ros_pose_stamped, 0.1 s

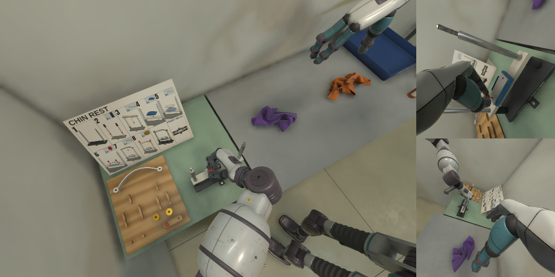R 513 -308 435, 0 0 -100, 59 81 0, 119, tips 21 -14 152, 30 130 154, 6 130 155. L 623 140 128, 36 46 -81, -85 52 -9, 0, tips 21 -43 153, 24 -72 155, 9 -55 84. Base. Camera 501 276 837, 28 -29 -91, -75 -66 -2
right_pose: {position: {x: 0.5134, y: -0.3076, z: 0.4353}, orientation: {x: -0.310, y: -0.951, z: 0.001, w: 0.002}}
right_gripper: {position: 0.1190}
right_thumb: {thumb_x: 0.0214, thumb_y: -0.0136, thumb_z: 0.1519}
right_index: {index_x: 0.0299, index_y: 0.1296, index_z: 0.1536}
right_middle: {middle_x: 0.0058, middle_y: 0.1303, middle_z: 0.1545}
left_pose: {position: {x: 0.6231, y: 0.1398, z: 0.1281}, orientation: {x: -0.477, y: 0.824, z: 0.113, w: 0.285}}
left_gripper: {position: 0.0000}
left_thumb: {thumb_x: 0.0210, thumb_y: -0.0434, thumb_z: 0.1529}
left_index: {index_x: 0.0241, index_y: -0.0718, index_z: 0.1547}
left_middle: {middle_x: 0.0087, middle_y: -0.0548, middle_z: 0.0843}
base: {forward: 0.0000, left: 0.0000, turn_left: 0.000}

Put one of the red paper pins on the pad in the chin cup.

right_pose: {position: {x: 0.5135, y: -0.3076, z: 0.4353}, orientation: {x: -0.310, y: -0.951, z: 0.001, w: 0.002}}
right_thumb: {thumb_x: 0.0212, thumb_y: -0.0135, thumb_z: 0.1519}
right_index: {index_x: 0.0300, index_y: 0.1295, index_z: 0.1536}
right_middle: {middle_x: 0.0057, middle_y: 0.1302, middle_z: 0.1545}
left_pose: {position: {x: 0.6232, y: 0.1399, z: 0.1251}, orientation: {x: -0.477, y: 0.824, z: 0.113, w: 0.285}}
left_thumb: {thumb_x: 0.0218, thumb_y: -0.0468, thumb_z: 0.1520}
left_index: {index_x: 0.0245, index_y: -0.0679, index_z: 0.1536}
left_middle: {middle_x: 0.0087, middle_y: -0.0551, middle_z: 0.0842}
base: {forward: -0.0001, left: -0.0001, turn_left: 0.000}
